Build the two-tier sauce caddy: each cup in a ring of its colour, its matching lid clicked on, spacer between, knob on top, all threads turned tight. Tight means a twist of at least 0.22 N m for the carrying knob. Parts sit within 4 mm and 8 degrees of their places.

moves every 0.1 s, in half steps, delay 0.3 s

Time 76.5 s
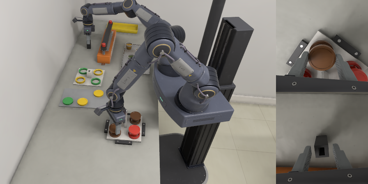C540 R434728642500600500495500600044e504649614 L492728446500600500452500588055e528601432

hold
R502496498500500500474 L502506500500500500512
hold
hold
L502504498
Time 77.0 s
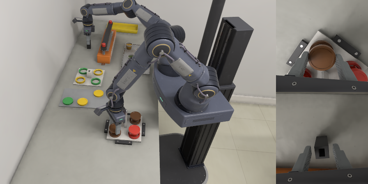C540 R433728642500600500495500600044e504649614 L492728446500600500452500588055e528601432

hold
hold
hold
hold
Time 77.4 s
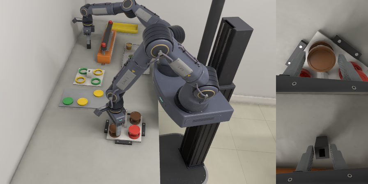C540 R433728642500600500495500600027e504649614 L492729446500600500452500588067e527602433

R502494498
R502476498 L502496498
R502452498 L502494498
R504424499 L502490498
R504402499 L502488498
R505390493 L502486498
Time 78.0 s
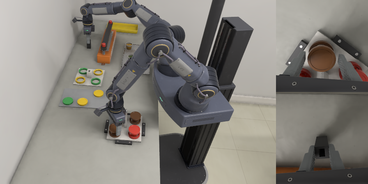C540 R433726642500600500495500600026e504648614 L492729446500600500452500588067e528601433

R507390485500496500500 L502484498
R516402466500492500500 L501482496
R524416443500488500500 L501482492
R534440423500482500500e547428498 L501482484
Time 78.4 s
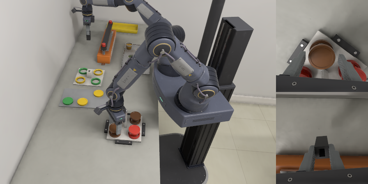C540 R434708642500600500495500600026e506637613 L492727446500600500452500588067e529600432

R539466407500480500500e547436498 L500484478
R540486401500478500500 L498490475
R540496397498476500500 L497494473
R543500396498476500500 L497496469
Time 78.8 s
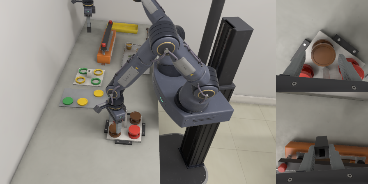C540 R438690631500600500485500599026e514621612 L492723444500600500452500588067e532598431

R542500398498478500500 L499496469
R542498398500478500500e519468483 L499498469
R542498398500476500500e515474484 L499498471
R542500398500476500500e509476481 L497496471
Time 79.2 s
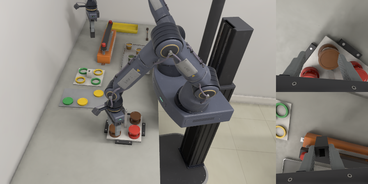C540 R446689610500600500469500595026e522609609 L491722439500600500452500588067e534598427

R540500397498478500500e503480480 L497496469
R541498396498478500500e500482480 L497496469
R543498396500476498500e496486479 L497496471
R542498400500476500500e491488480 L499496471
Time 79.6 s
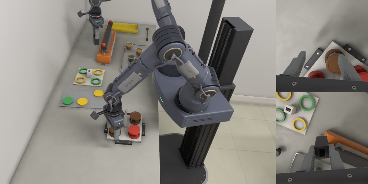C540 R455689588499600500453499588026e526602605 L491721432500600500452500588067e535598424

R542500398500476500500e485492479 L499496469
R542500398498478500500e480496478 L497496469
R540500399498478500500e474502477 L497498471
R540500397498476500500e466504476 L497496471
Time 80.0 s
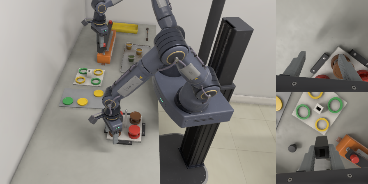C540 R463689566500600500439500579026e526599601 L490721426500600500452500588067e537599421

R540500399500476500500e460506473 L499496473
R542500400500478500500e455510468 L499496471
R542500400500478500500 L499498471
R540500399500476500500 L497496471
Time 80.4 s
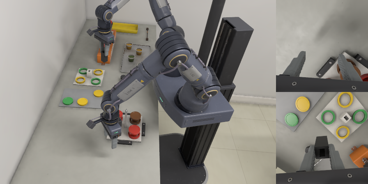C540 R471690544500600500426500567026e521598596 L489720420500600500452500588067e538600418

R540500401498476500500 L497496473
R542500398498478500500e447520442 L499496471
R542500398500478500500e447522434 L497496471
R542500400500476500500e450522426 L497496473
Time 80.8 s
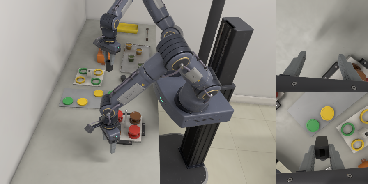C540 R480690523500600501416499554026e511600587 L488719414500600500452500588067e539601415

R542500398498476500500e455520419 L499496473
R540500401498478500500e462520416 L500498476
R540500401500478500500e467522409 L500498478
R540500401500478500500e476524406 L499496482
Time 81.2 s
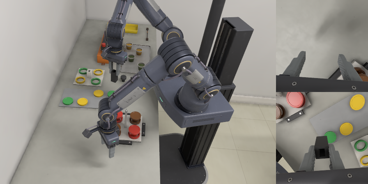C540 R488690501500600500408500538026e500604573 L487719407500600500452500588067e540602412

R542500402500476500500e482524405 L498496486
R542498402498476500500e490524405 L500496488
R539500405498478500500e496524406 L500498490
R532500424498482502500e501520425 L499498494
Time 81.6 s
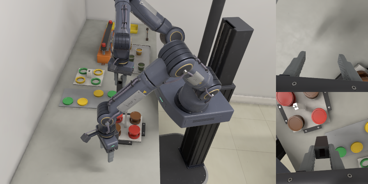C540 R497691479500600501403500523026e494608554 L486719402500600500452500588067e540603410

R521500451498488502500 L499498496
R512498478
R505498495
R502498502500500500500
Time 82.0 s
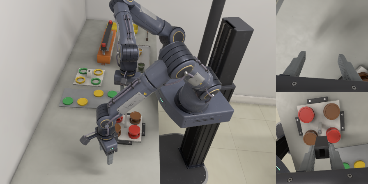C540 R504691460500600500400500507026e493613535 L486718400500600500452500588067e541603409

hold
hold
hold
R501498504 L501496504
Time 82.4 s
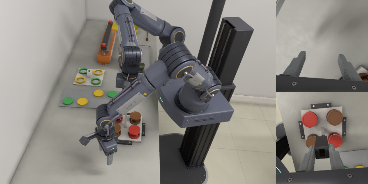C540 R506691456500600500400500504026e493614532 L486718399500600500452500588067e540604409

R501498506
R501498506
L501498504
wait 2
R498510502
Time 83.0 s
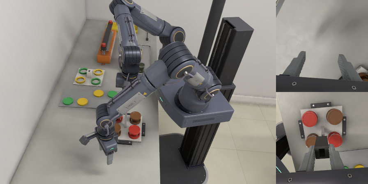C540 R506691457500600500400500505026e493614532 L486718400500600500452500588067e541603409

R494520501
R496524501
R500520502
R502518502
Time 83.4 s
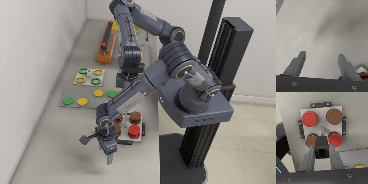C540 R505692457500600500400500504026e493614532 L486718400500600500452500588067e540603409

R502518502
R502518502
R502516502
R502510502
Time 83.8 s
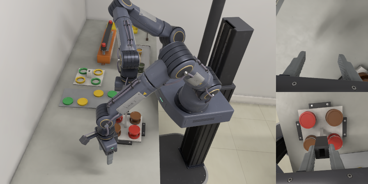C540 R505697457500600500400500505026e492616531 L486718400500600500452500588067e540603409

hold
hold
hold
R502514502
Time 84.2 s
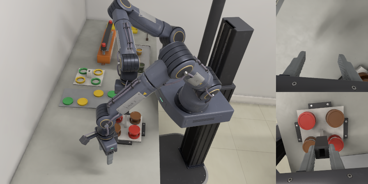C540 R505700457500600500400500504026e491617530 L486718400500600500452500588067e541603409

R502532502
R502548502e487530492
R502554502
R501556504 L502498502
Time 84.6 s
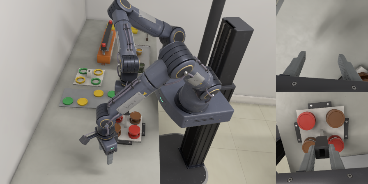C540 R505702457500600500400500504026e491618530 L486718400500600500452500588067e541603409

R501558504
R501554504
R501550504
R501538504
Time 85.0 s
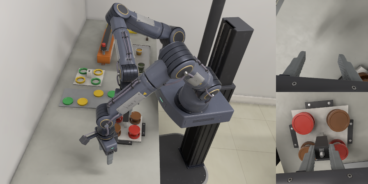C540 R505714457500600500400500505026e489624527 L486718400500600500452500588067e541603409

R501526504
R501512504e494516497
hold
hold
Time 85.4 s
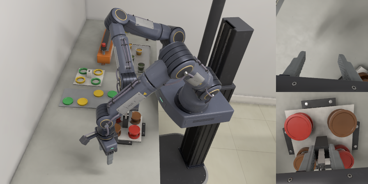C540 R505724457500600500400500504026e488628524 L486718400500600500452500588067e541603409

hold
R501502504500500500518
hold
hold
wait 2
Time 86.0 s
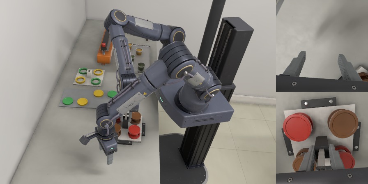C540 R505725457500600500400500504026e487630524 L486718400500600500452500588067e540603409

hold
R502494500
R502478500
R502456502
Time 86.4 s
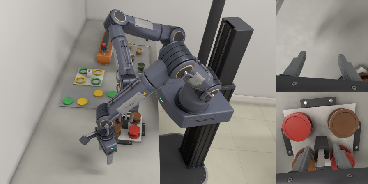C540 R505725457500600500400500504044e487630524 L486718400500600500452500588067e541603409

R498430510500504500500
R494412521500508500500
R482418546500518500500e505452562
R472438568500528500500e503458578
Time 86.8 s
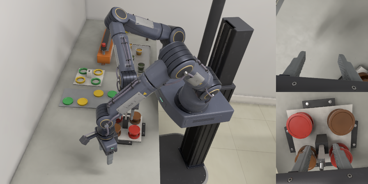C540 R505719457500600500400500505044e488628525 L486718400500600500452500588067e541603409

R467470582500534500500e502468582
R464492589500536500500
R464508591500536498500
R464514587500536498500
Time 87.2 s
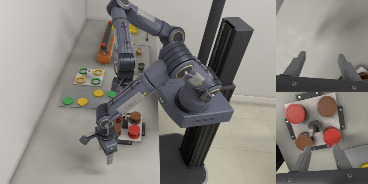C540 R500704467500600499402500520044e489617537 L486718400500600500452500588067e541603409

R464516587502536500500e510488571
R464516589502536500500e512492571
R462516591500538500500e516492570
R462516589500538500500e519490566
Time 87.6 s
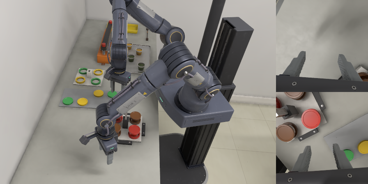C540 R492706486500600500411501546044e491612554 L486718400500600500452500588067e541603409

R462516589500536500500e520492560
R462516587500536500500e521494554
R459516584500536500500e520498550
R457516582502536500500e516502546
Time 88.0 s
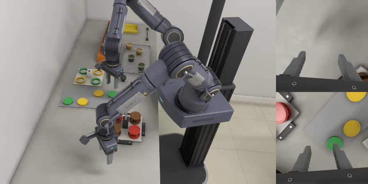C540 R484709505500600500427500568044e494610569 L486718400500600500452500588067e541603409

R451516581502538502500
R450516576500536502500
R444514575500536500500
R440516575500536500500
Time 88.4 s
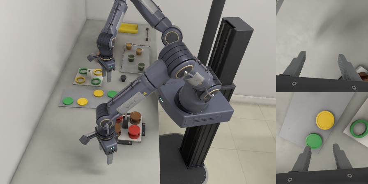C540 R475713523500600500448500585044e499609581 L486718400500600500452500588067e541603409

R441516571500536500500e499522526
R441516569500536500500e495526526
R441516571502536500500e492526521
R441514569502534502500
